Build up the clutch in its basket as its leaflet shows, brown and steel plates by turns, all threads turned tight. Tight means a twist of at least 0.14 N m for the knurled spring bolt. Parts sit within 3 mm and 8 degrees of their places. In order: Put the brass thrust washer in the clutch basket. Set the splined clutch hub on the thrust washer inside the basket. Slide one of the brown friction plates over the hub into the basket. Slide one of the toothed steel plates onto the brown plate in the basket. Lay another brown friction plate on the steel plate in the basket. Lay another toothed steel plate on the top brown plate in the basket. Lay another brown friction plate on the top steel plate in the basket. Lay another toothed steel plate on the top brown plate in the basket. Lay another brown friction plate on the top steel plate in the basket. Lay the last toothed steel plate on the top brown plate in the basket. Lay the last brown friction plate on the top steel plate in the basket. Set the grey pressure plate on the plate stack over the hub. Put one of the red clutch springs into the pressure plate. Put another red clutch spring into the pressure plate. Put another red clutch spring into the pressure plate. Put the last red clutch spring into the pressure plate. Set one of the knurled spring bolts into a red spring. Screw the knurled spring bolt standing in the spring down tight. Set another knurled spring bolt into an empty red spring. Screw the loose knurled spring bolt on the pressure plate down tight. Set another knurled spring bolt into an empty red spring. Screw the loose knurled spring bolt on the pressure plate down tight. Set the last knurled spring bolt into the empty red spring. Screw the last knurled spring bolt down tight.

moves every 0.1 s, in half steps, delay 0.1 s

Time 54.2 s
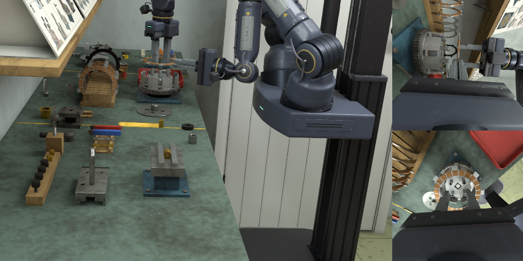C519 R482601693500600500564500577040e528520752 L493599690405500530500400500002e549524693

hold
R501498502500500500529
R501496502
hold
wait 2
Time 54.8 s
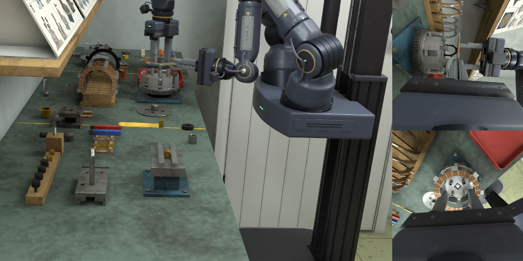C519 R482600693500600500564500577057e528520752 L493599690405500530500400500002e549524693

hold
hold
L503500500500500500516
hold
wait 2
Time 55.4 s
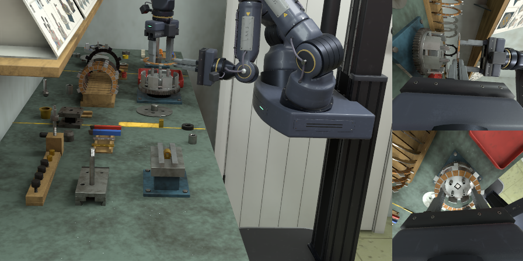C519 R482600693500600500564500577066e528520752 L493599690405500530500400500011e549524693

L502498499
hold
L507498497
L521498494
R502508499 L529500492
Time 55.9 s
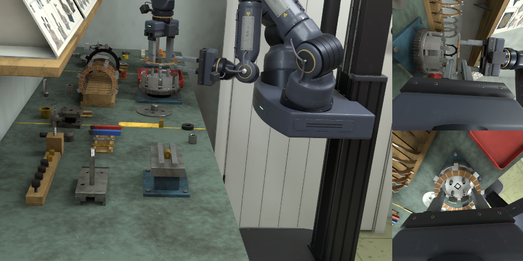C519 R482600693500600500564500577066e528520752 L494599689405500530500400500018e549524693

R502522499 L529500492
R501534502 L521498494
R501540502
R503536500
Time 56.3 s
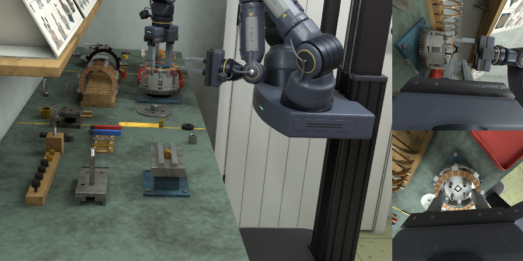C519 R481606693500600501564500577066e527521752 L499599688405500530500400500018e549525694

R503528500 L502498499
R503518500
hold
hold
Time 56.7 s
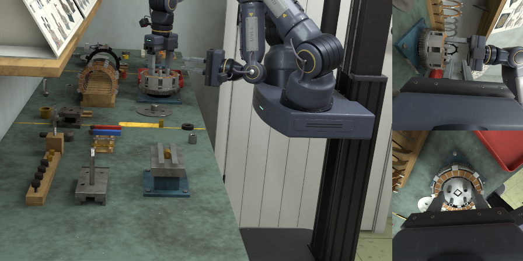C519 R482611693500600500564500577066e525523751 L499599688405500530500400500018e549525693

hold
R502498499498500501490
hold
hold
hold
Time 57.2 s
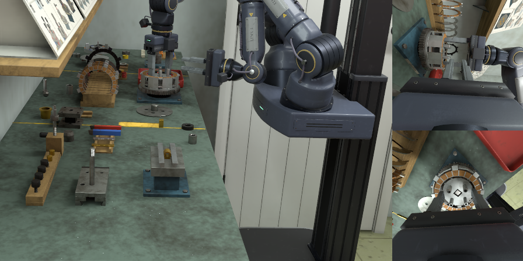C519 R481611693500600500564500577067e525523751 L499599688405500530500400500018e549525693

hold
hold
R503500500
hold
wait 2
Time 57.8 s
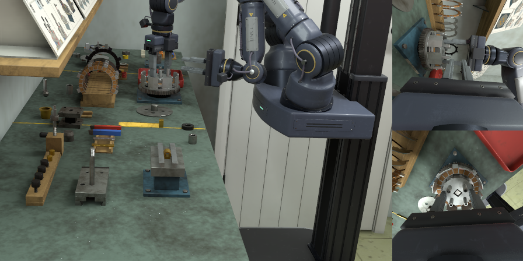C519 R482612693500600500564500577056e525523751 L499599688405500530500400500018e549525693

R502480499500500500484
R501460504 L500498500
R502450524 L490496503488502497500
R503450549 L476492509474506493500e545458495
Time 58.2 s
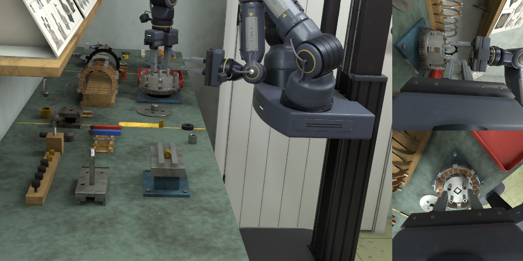C519 R481606694500600500564501577042e527521752 L498599688405501530500400501018e549525693

R503462574 L464488513463508489500e566442486
R502474593 L459486512456508487500e573438480
R503484600 L459488512452510485500e572446478
R503484597502500499500 L462492513450510486500
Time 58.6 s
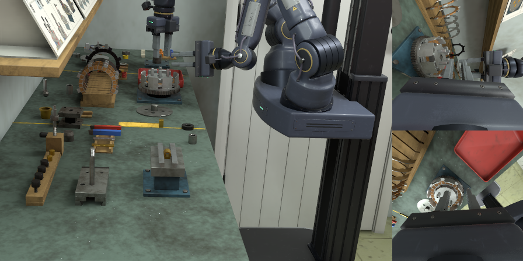C519 R481599711499600499564501577040e533516763 L490597691407518533493405530018e561514691

R502484596 L463496512450510486500
R503484597 L465498510452508485500
R503484597e536490548 L468498511451508483500
R504484592 L468498511449510484500
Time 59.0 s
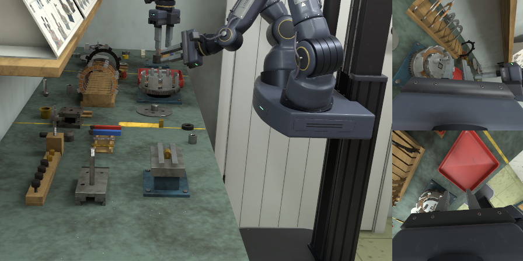C519 R482596733500600500564500577040e541512774 L481596693413539529487424563018e572507688

R502486570 L463500509450510486500
R502490547 L461500508450510486500
R502496522 L457502507452508485500
L448502506452508485500
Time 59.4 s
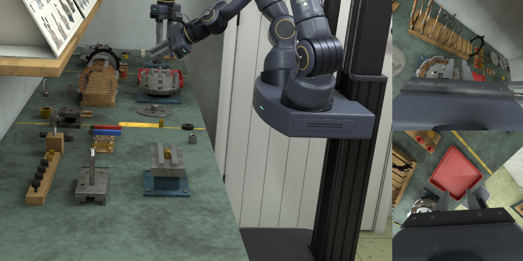C519 R482594746500600500564500577040e547510780 L473596696420557518486454588018e575506688

L434504504453508486500
L424508502457508488500
R502498499500502500500 L422514498463508489500
L428520499471506492500
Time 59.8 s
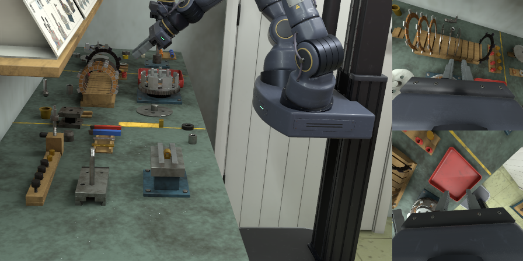C519 R482594747500600500564500577040e548510781 L457598697427568501489487598018e564509685

L442526498482504497500e437540494
L455528498490502497500e448536496
L465526495
L475524497
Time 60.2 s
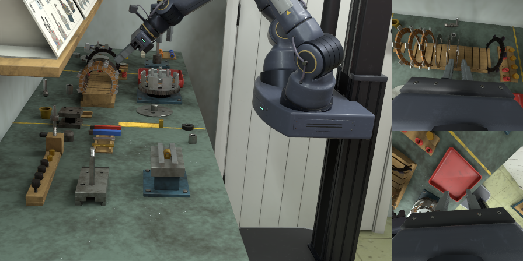C519 R482594747500600500565500576040e548510781 L445603697430571494491500600018e550517683

L488514497
hold
hold
hold
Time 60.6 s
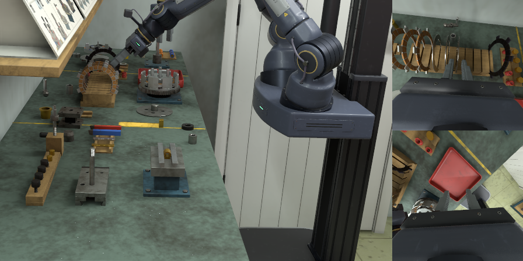C519 R482594747500600500565500576040e548510781 L442606696430571494491500600018e546521683

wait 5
L503498498500500500482
hold
hold
L502498499
hold
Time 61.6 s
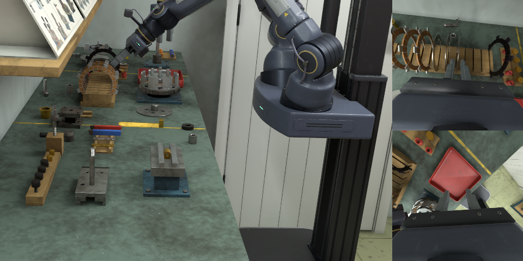C519 R482594747500600500565500576040e548510781 L442606696430571494491500600006e547520683

hold
L503486500
L504466499
L520444499
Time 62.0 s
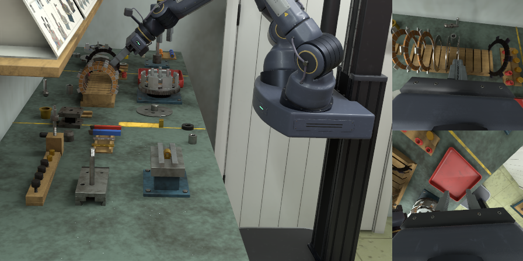C519 R482594747500600500565500576040e548510781 L442604696430571493491500600001e547520683

L548432500
L571428502503500500500
L585428504507500502500
L584446502519498505500
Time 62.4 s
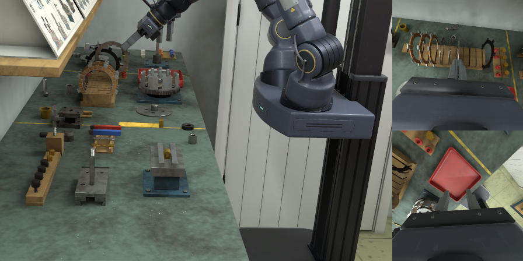C519 R482594747500600500565500576040e548510781 L453590697429571495491498600001e557511679

L571474499536496510500
L556498496547496511500
L546512497551494513500
L539518494554492513500
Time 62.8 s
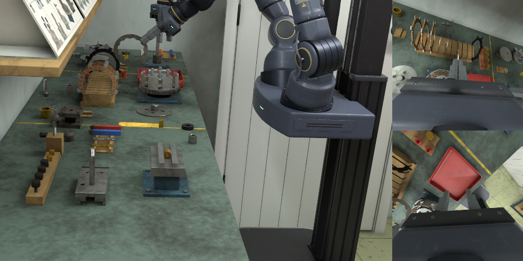C519 R482594747500600500565500576040e548510781 L467586697424564512490471595001e572502674

L539520494554492513500
R501498489 L538518490552490514500e502512534
R502498470 L538518490552490514500e488514530
R502498445 L540518489554490513500e472516520
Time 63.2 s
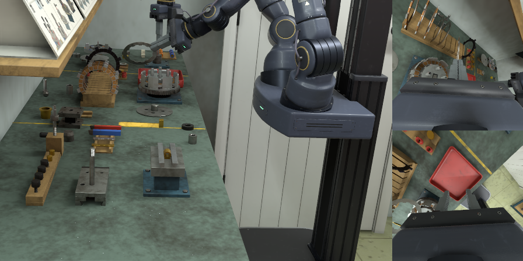C519 R482594745500600500565500576040e548510780 L475590696417548529489435575001e576503681

R502496419 L538518487554490513500
R501496402 L538516487552488514500
R502498396 L538516487552488514500
R503498398500498500500 L540516489552488514500e429548523
